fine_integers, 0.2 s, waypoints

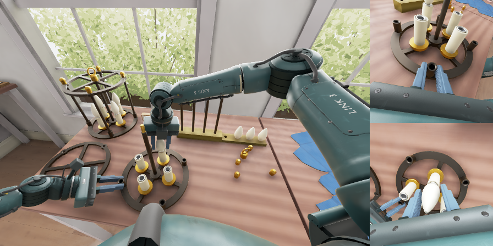R 452 3 116, 0 14 -99, -4 -99 -14, 41. L 383 163 33, 16 -85 -50, -98 -18 0, 20. Base. Camera 112 -18 513, 74 -16 -66, -21 -98 0
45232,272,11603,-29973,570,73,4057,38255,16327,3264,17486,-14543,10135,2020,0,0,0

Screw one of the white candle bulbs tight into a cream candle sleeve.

45231,351,11604,-29282,-6432,571,4057,38298,16278,3287,17519,-14538,10171,1557,16,-1,-4
